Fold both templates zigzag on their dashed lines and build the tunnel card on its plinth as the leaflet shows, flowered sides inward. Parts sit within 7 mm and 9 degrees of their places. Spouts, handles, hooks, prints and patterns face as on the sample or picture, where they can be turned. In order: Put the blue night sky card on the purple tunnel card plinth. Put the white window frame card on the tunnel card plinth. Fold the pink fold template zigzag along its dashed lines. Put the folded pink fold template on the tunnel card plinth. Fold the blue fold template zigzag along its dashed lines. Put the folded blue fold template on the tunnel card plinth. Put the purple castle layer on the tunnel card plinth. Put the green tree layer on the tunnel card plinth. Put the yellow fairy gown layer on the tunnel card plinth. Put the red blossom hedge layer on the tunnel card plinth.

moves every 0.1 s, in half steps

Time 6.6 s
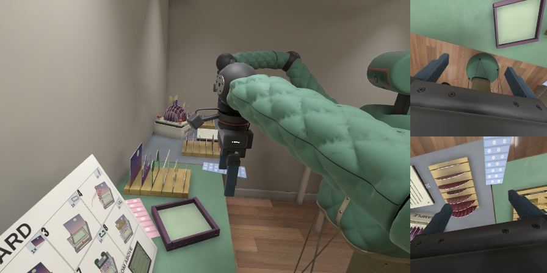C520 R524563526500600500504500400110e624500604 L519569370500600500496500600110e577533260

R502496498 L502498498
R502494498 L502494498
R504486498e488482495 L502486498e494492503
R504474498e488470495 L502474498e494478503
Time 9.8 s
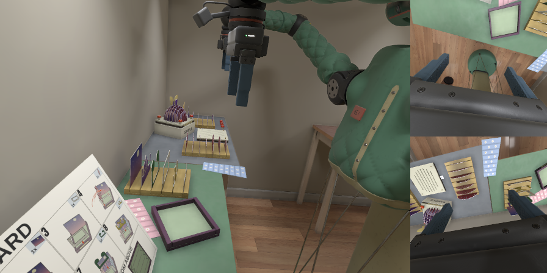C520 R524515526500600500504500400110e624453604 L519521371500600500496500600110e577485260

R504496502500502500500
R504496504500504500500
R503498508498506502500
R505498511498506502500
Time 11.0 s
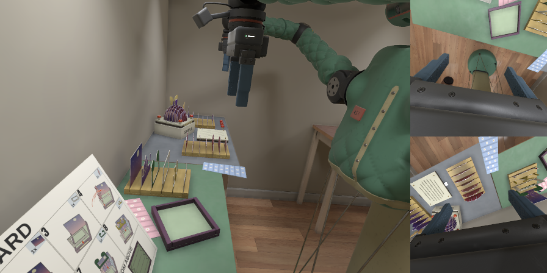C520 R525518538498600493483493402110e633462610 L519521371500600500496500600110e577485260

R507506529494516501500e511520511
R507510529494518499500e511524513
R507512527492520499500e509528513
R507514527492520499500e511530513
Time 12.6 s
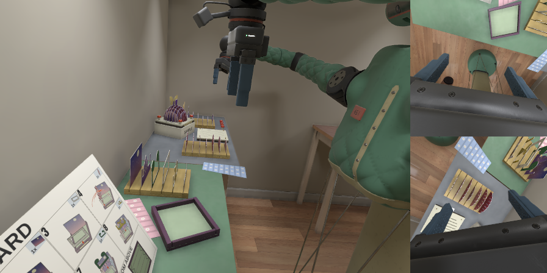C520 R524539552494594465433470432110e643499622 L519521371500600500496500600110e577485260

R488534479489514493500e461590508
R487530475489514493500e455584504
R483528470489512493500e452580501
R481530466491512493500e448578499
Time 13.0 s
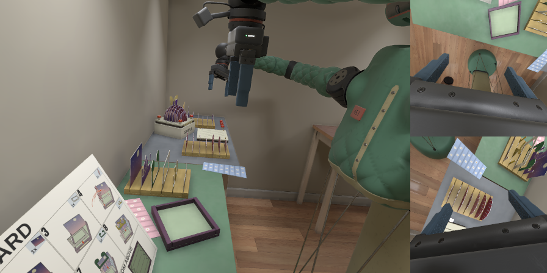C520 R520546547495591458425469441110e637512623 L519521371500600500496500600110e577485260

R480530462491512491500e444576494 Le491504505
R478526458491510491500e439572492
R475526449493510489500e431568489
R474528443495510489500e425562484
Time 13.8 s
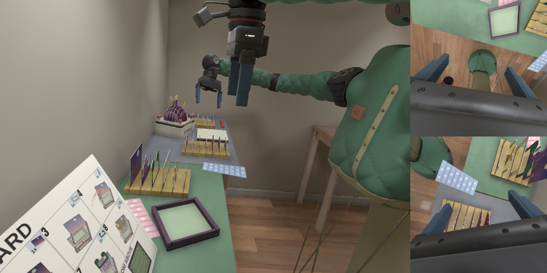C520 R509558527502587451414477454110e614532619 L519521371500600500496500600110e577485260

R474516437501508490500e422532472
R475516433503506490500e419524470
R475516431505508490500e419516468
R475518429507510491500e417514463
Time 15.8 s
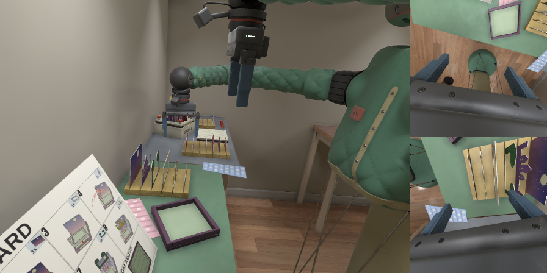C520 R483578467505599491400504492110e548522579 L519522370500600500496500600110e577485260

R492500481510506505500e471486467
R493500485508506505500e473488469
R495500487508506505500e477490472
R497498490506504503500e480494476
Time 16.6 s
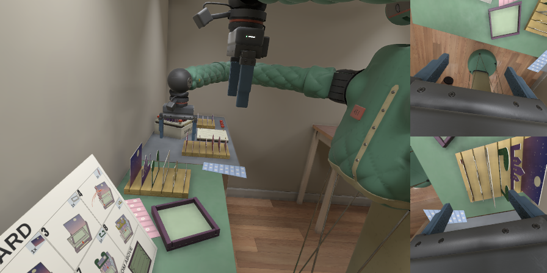C520 R480579462500600500400500498110e542517572 L519522370500600500496500600110e577485260

hold
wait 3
R502496500
R504494500
hold
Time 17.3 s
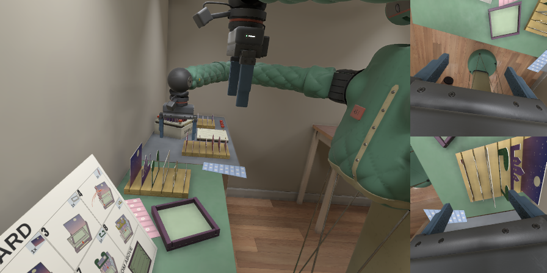C520 R480579462500600500400500498110e542516572 L519522370500600500496500600110e577484260

hold
hold
R492500501500500500460 L505510494500500500460
R478504502500502500460 L508526485500500500460
R456512500500502500460 L511552469500500500460
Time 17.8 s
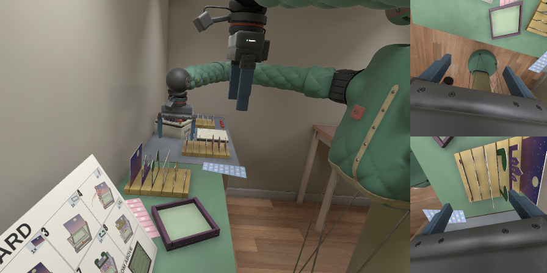C520 R478579462500600500400500499102e541517571 L519524369500600500496500600091e579486259

R436518500500500502460 L514574457500500500460
R422522498500500502460 L515590449500500500460
R416524499500500500460 L517592447e540550466
R411526501500500500473e465514446 L520594446
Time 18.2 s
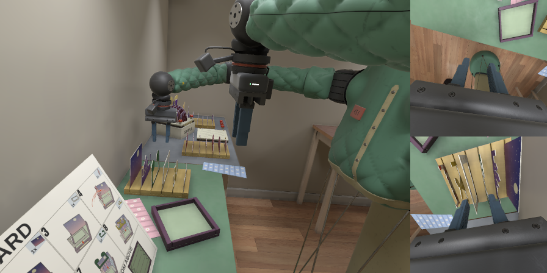C520 R462584462501600500400501499030e536520564 L522543358501600500496500600030e587497251

R415524501 L519590450
R419518502 L517590451
R427520503 L517592449
R448514501 L517588451e541540476
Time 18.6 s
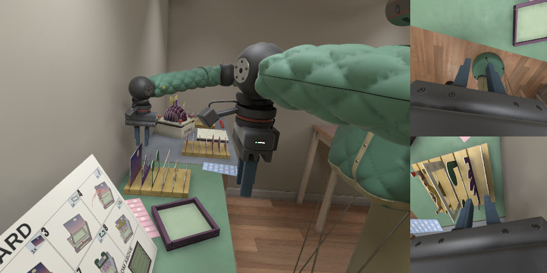C520 R446589462501600500400501499022e530522555 L525560349501600500496500600030e598507244

R470508501 L517582455e534532483
R488500503 L513558469e519524492
L510536481e511518493
L505516492
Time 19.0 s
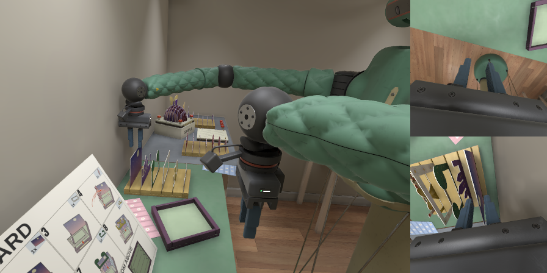C520 R440591462500600500400500499022e529523552 L527576340501600500496500600030e605512240

L502504498
hold
hold
hold
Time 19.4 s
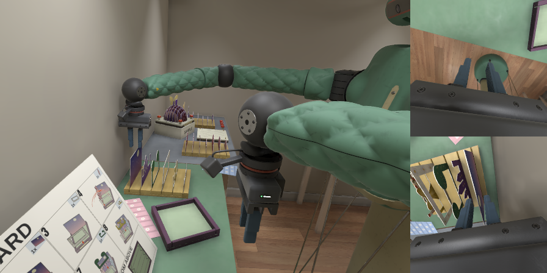C520 R440591462500600500400500499022e529523552 L527578339500600500496500600030e606513240

hold
L504494504
L506492505
hold
hold
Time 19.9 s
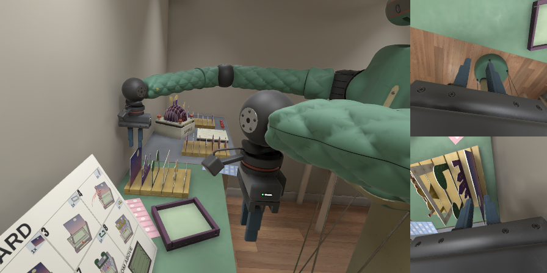C520 R440591462500600500400500499022e529522552 L528577339500600500496500600030e606512240

R502498502
R504506502
R504516502
R506530503500500502500
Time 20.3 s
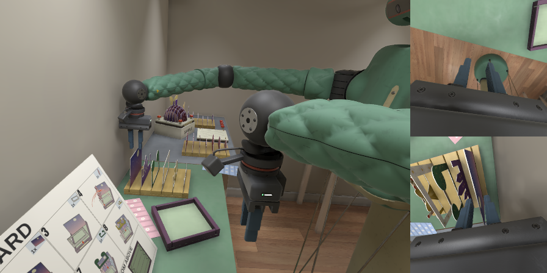C520 R440594462500600500400500499022e529523552 L528577339500600500496500600030e606513240

R506538501
R504532500
R502520500
L502496502
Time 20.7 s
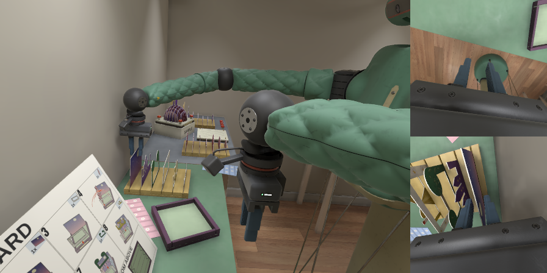C520 R440600462499600500400499499022e529527552 L528577339500600500496500600030e606512240

R504500502
R504496502500502500478
hold
hold
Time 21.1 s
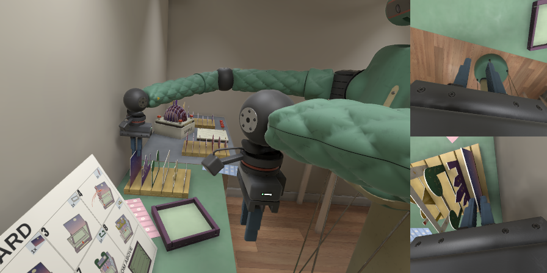C520 R441600462500600500400500500001e529527552 L528577339500600500496500600030e606512240

hold
hold
hold
R502490502
R502478502
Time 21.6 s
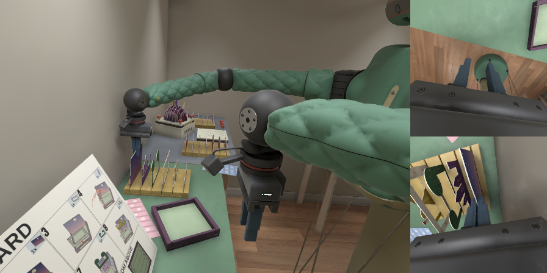C520 R441600462500600500400500500001e529527552 L528577339500600500496500600030e606512240

R502454502
R504432502
R504408502
R504398500
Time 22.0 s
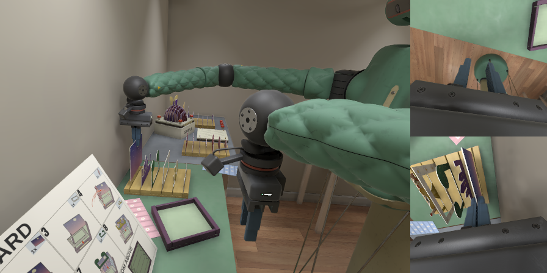C520 R441587462499600500400499500001e529521553 L528577339500600500496500600030e606512240

R507402493500498500500
R514414483498496500500e492466483
R523432468498492500500e488474477
R533450453498490500500e485484470
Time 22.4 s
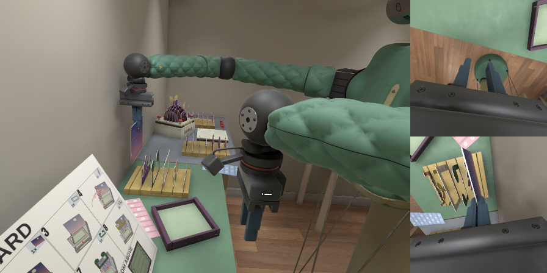C520 R443568458499600499400499497001e529512553 L528577339500600500496500600030e606512240

R545474432498486500500e480496460
R550486421498484500500e478498456
R557498411496482498500
R557498411496482498500
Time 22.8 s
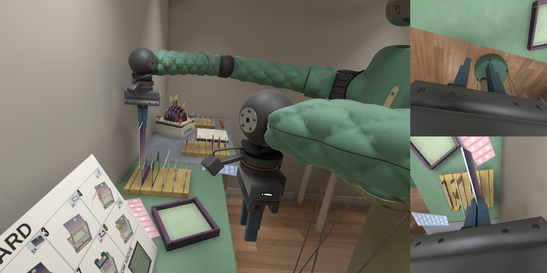C520 R453565441500600498401500485001e526511547 L528577339500600500496500600030e606513240

R559504412496482500500
R557500409496482500500
R557500411496482500500
R560502408496482500500
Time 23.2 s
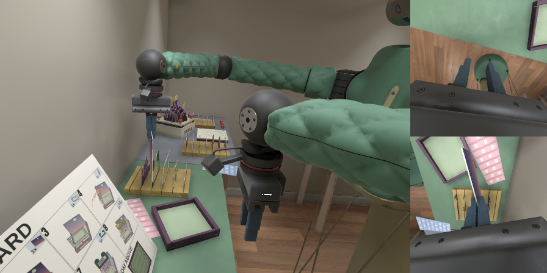C520 R465566421501600495404500472001e522512537 L528577339500600500496500600030e605513240

R557502413496482500500
R557506413496482498500
R547516428498486498500e482512440
R540532442498488500500
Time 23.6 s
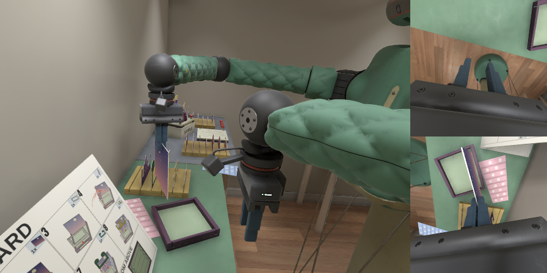C520 R475568405502600494408500461001e518514526 L528577339500600500496500600030e605513240

R528550459498490500500
R519566474498494500500
R509578489
R504578498
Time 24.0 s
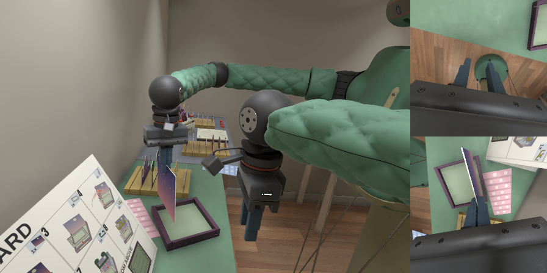C520 R480582396503600493410500456001e517521521 L528577339500600500496500600030e605513240

R504560504
R502536502
R502516502
hold
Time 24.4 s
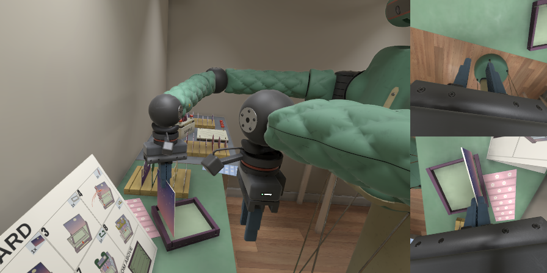C520 R480592396503600493410500456001e517526521 L528577339500600500496500600030e605513240

R502496502
hold
hold
R502502502
R500508502
